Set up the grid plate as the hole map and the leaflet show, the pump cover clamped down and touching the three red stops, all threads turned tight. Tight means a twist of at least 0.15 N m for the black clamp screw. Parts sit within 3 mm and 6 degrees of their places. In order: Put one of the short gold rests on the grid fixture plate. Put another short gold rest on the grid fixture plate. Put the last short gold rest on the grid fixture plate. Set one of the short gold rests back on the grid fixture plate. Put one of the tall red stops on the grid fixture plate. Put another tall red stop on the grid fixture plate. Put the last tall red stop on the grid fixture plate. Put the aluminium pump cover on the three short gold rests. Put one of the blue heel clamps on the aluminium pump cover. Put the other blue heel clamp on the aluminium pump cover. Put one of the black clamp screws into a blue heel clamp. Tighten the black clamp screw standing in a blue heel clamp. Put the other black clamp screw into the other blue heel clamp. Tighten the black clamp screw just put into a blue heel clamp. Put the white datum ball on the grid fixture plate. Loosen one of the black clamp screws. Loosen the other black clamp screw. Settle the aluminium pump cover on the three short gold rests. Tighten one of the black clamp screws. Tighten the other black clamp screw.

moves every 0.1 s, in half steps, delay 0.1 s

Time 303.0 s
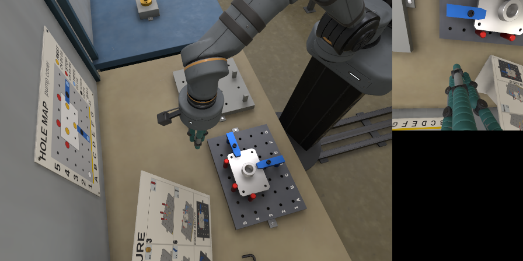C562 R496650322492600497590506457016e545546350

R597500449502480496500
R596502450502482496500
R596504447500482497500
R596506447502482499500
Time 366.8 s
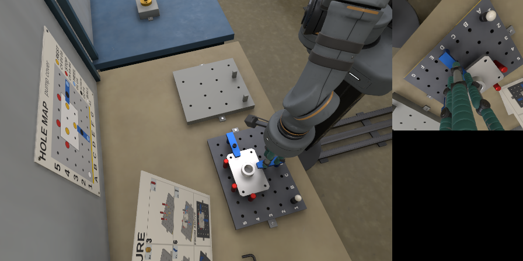C562 R546662313500600501526501404026e561542346

R500510500
hold
hold
hold
R500498500500500500474
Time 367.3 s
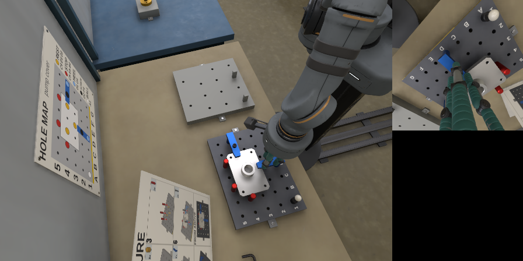C562 R546664313500600501526501404026e560543345

hold
hold
hold
hold
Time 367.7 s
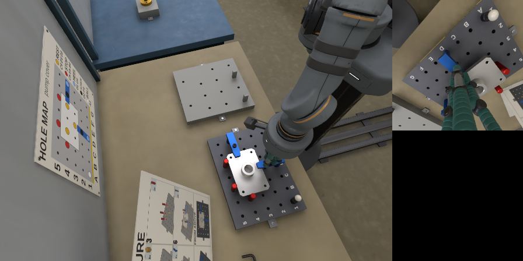C562 R546664313500600501526501404013e560543345

hold
hold
hold
hold
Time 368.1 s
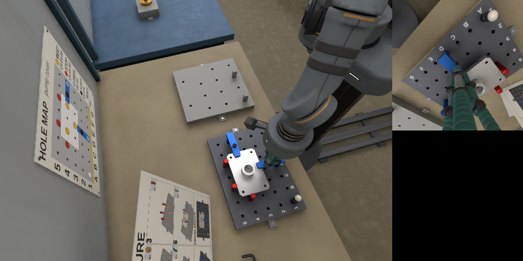C562 R546664313500600501526501404010e560543345

hold
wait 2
R498502501500526500500
R498502501500572500500
R498502501499604498500
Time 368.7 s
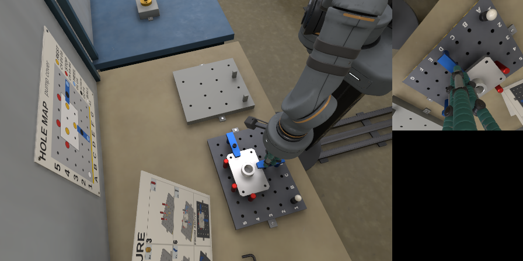C562 R546664313500600500519501402010e560543345

R498502501499614498500
R498502501502616499500
R498502501502616499500
R498502501500616500500
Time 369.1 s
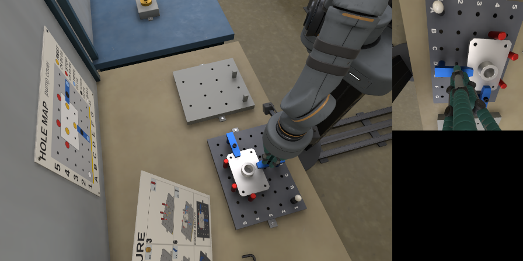C562 R546664313500600500442500418010e561542344

R498502501500614500500
R498502501500614500500
R498502501499616498500
R498502501499616498500
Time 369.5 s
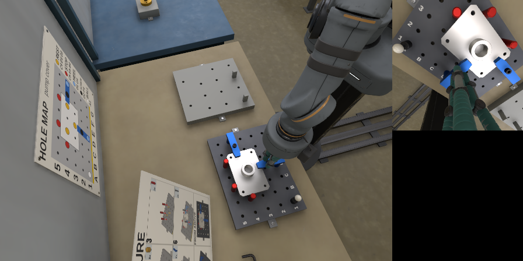C562 R546664313500600500401500490010e561542343

R498502501500616500500
R498502501500616500500
R498502501500618500500
R498502501500618500500
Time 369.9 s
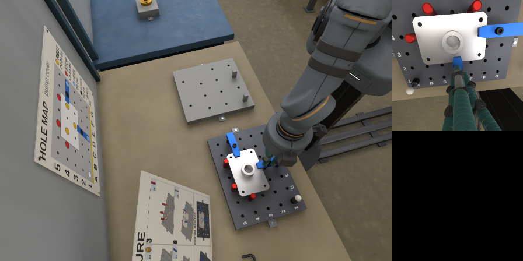C562 R546664313500600500427500568010e562541341

R498502501500618500500
R498502501499620498500
R498502501499620498500
R498502501500618500500
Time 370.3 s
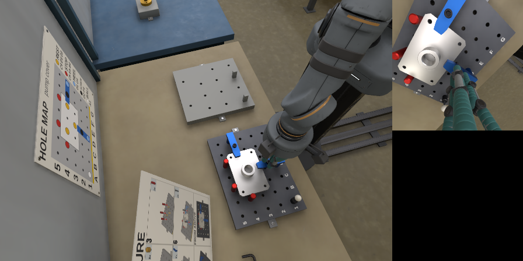C562 R546664313500600499504501600011e564540340

R498502501501616502500
R498502501500618500500
R498504501500620500500
R498504501500618500500
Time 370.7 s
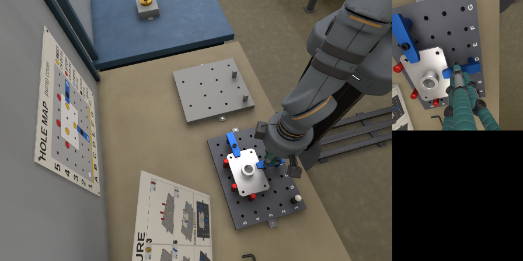C562 R546664313500600499578501562012e566540338

R498504501500616500500
R498504501500618500500
R498504501502618499500
R498504501502592499500e499502496
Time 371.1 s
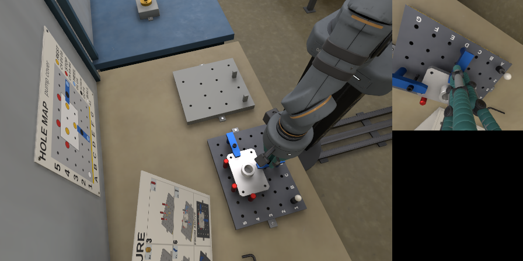C562 R547664312500600500598500481012e568541337

R498504501501548502500
hold
R498504501500502500500
hold
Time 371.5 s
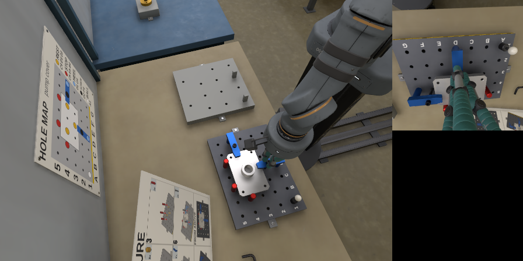C562 R546664312499600500582501442010e568541336

hold
R498504501500498500516
hold
hold
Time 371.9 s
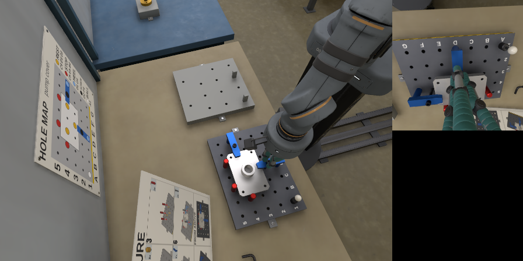C562 R546664312500600500581500442011e568541337

hold
hold
R500502500
R500500500
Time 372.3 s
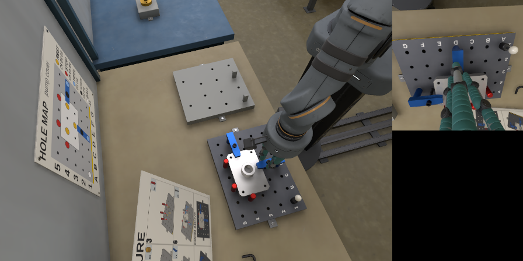C562 R546664313500600500581500442025e568541337

R500498500
hold
hold
hold
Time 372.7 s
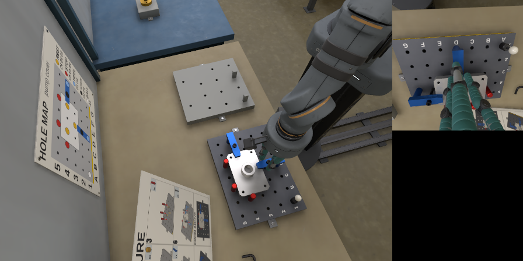C562 R546664313500600500582500442026e568541337

R500478500500500500540
R500456500500500500540
R500436500500500500540
R500426500500500500540
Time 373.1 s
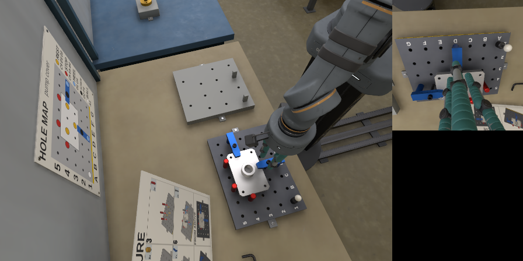C562 R546658313500600500582500442034e570538339

R500422500500500500540
R500424500502498499534
R500436500
R499452498
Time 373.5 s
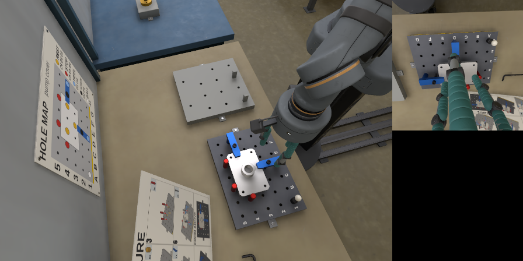C562 R546641313500600500582500443068e577532348

R499474498
hold
hold
hold
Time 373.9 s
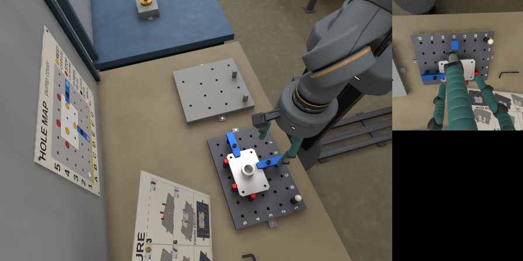C562 R546636313500600500582500443080e579531350

hold
hold
hold
hold
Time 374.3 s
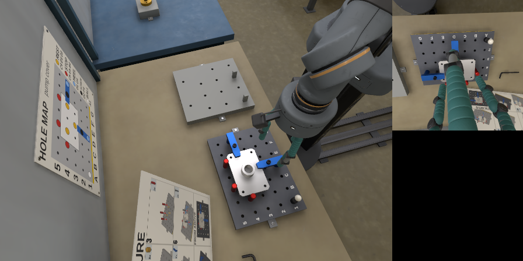C562 R546636313500600500582500443080e579531350

hold
hold
hold
hold
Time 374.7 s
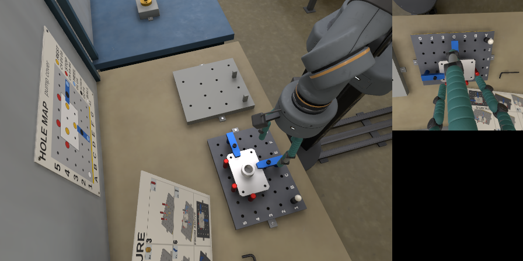C562 R546636313500600500582500443080e579531350

done
